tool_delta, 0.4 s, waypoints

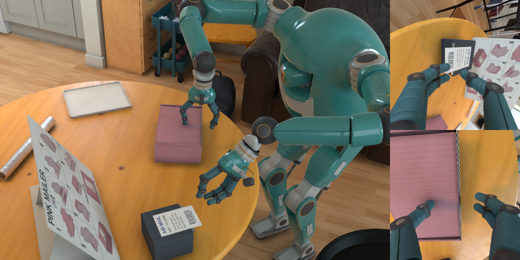R 50 881 1212, -3 100 0, 100 3 -3, 76, tips 0 -48 145, 12 45 147, -12 44 147. L 62 829 811, -61 74 -27, -69 -67 -29, 19, tips 0 18 145, 12 -17 147, -12 -17 147. Base. Camera 970, 2 60 80, 100 -4 0

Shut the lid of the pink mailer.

R501502504497500500484t500509500i500500501m500500500 L500476556485499501501t500500500i500499500m500500500 B500500500
